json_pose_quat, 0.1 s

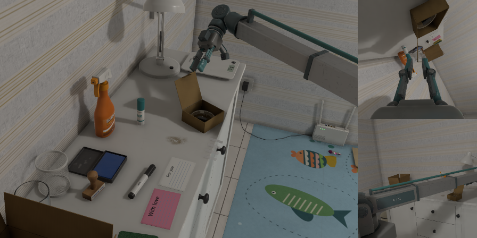R 936 -393 945, 14 85 -50, -83 38 42, 22. Camera 655 843 1619, 21 -79 -58, -95 -30 6
{"arm": {"position": [0.936, -0.393, 0.945], "rotation": [0.287, -0.379, 0.780, 0.407], "gripper": 0.022}}

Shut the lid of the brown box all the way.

{"arm": {"position": [0.940, -0.370, 0.932], "rotation": [0.287, -0.380, 0.780, 0.407]}}
